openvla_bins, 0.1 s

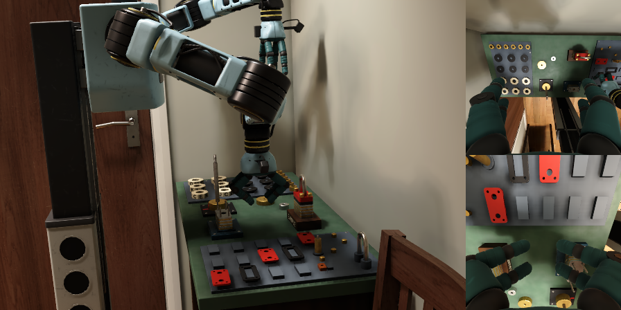R 65 120 1386, 5 98 21, -99 8 -14, 32, tips 19 -24 109, 19 24 109, -19 24 109, -19 -24 109. L 114 -241 1621, 5 98 21, 14 20 -97, 112, tips 19 66 131, 19 -66 131, -19 -66 131, -19 66 131. Base. Camera 1305, -5 -98 -21

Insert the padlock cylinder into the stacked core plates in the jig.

142 133 117 128 128 128 73 128 128 128 128 128 128 128 128 128 128 128 128 128 128 128 128 128 128 255 128 128 128 128 128 128 128 128 128 128 128 128 128 128 128
